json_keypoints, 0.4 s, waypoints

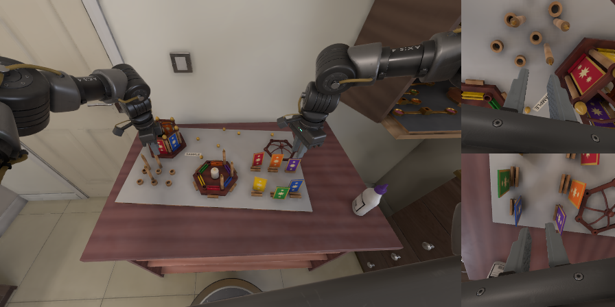R 502 -299 205, 0 0 -100, 99 16 0, 20. L 650 209 140, 0 0 -100, 98 19 0, 26. Base. Camera 128 -11 663, 65 -10 -75, -15 -99 0
{"right": {"points": [501.7, -299.5, 324.6, 481.8, -302.6, 204.6, 521.5, -296.0, 204.6]}, "left": {"points": [650.2, 209.5, 260.5, 672.6, 213.3, 140.4, 627.2, 204.6, 140.6]}, "base": [0.0, 0.0, 0.000]}

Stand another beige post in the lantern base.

{"right": {"points": [501.6, -299.9, 324.5, 481.7, -302.9, 204.5, 521.3, -296.4, 204.5]}, "left": {"points": [661.3, 227.2, 257.5, 684.2, 231.4, 137.5, 638.7, 222.7, 137.5]}}
